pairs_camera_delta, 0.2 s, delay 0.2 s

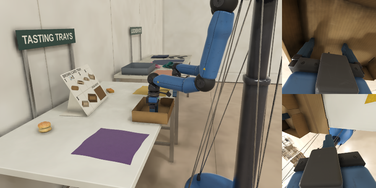R 249 10 1694, -12 95 -30, 21 32 92, 0. L 80 128 1388, 2 96 28, 24 -28 93, 94. Base. Camera 531, -2 -96 -28

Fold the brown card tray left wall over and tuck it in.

R: position x=-4 y=+33 z=+12 rotation rx=+0.7 ry=-1.1 rz=+3.5 | L: position x=+1 y=+11 z=+2 rotation rx=-0.2 ry=+0.1 rz=-0.3 grip=+1 | base forward=+0 left=+0 turn_left=+0.0
